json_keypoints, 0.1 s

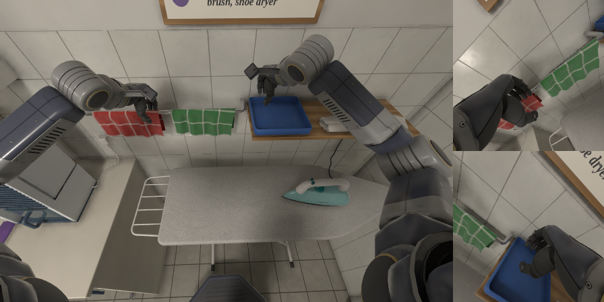R 613 -159 1350, 22 2 -98, 97 8 22, 36, tips 15 21 124, 21 72 125, 4 73 126, -12 73 122, -28 75 109. L 579 202 1325, 20 -2 -98, -97 13 -20, 37, tips 15 -21 124, 21 -73 125, 4 -73 125, -13 -73 122, -28 -74 109. Base. Camera 112 -5 1683, 64 -4 -77, -7 -100 0
{"right": {"points": [587.0, -161.0, 1466.7, 586.1, -161.5, 1343.5, 640.8, -156.9, 1355.9], "thumb": [14.9, 21.2, 123.9], "index": [21.3, 72.4, 125.1], "middle": [4.2, 72.7, 125.7], "ring": [-12.4, 72.6, 121.8], "little": [-27.5, 74.9, 109.1]}, "left": {"points": [555.5, 204.5, 1442.2, 552.0, 205.4, 1318.9, 606.9, 198.4, 1330.3], "thumb": [15.1, -21.0, 124.4], "index": [20.7, -72.7, 125.0], "middle": [3.9, -72.5, 125.3], "ring": [-12.9, -73.1, 122.0], "little": [-28.0, -74.4, 109.4]}, "base": [0.0, 0.0, 0.000]}

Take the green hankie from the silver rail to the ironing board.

{"right": {"points": [596.3, -127.7, 1460.6, 597.3, -127.9, 1337.3, 651.9, -122.9, 1350.7], "thumb": [14.9, 20.9, 124.0], "index": [21.2, 71.8, 125.1], "middle": [4.2, 72.0, 125.1], "ring": [-12.4, 72.5, 121.8], "little": [-27.7, 75.6, 109.2]}, "left": {"points": [574.9, 186.2, 1443.7, 573.9, 186.9, 1320.5, 628.2, 178.9, 1332.9], "thumb": [15.2, -21.0, 124.4], "middle": [4.0, -71.9, 125.2], "little": [-27.9, -74.5, 109.4]}, "base": [-0.1, -0.1, 0.000]}
